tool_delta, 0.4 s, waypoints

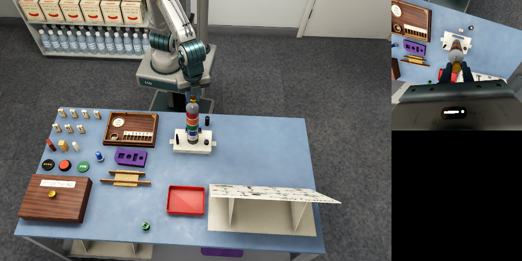R -11 902 714, 0 100 0, 96 0 26, 24. Base. Camera 1234, 0 84 54, 100 0 0

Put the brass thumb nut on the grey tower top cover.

R503497499500500498477 B500500500
